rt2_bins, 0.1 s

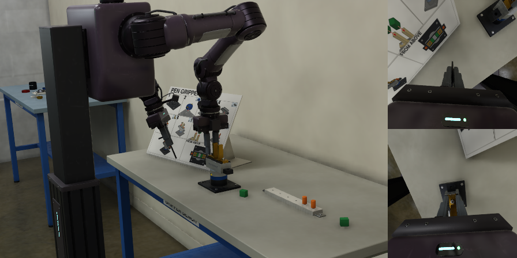R 377 19 116, 0 0 -100, 100 -8 0, 16. L 321 235 110, 25 -23 -94, -65 -76 1, 5. Base. Camera -551 -1636 621, 45 86 -22, 88 -47 -5

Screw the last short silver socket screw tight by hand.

0 127 128 128 129 128 172 217 128 128 128 128 128 128 254 128 128 128
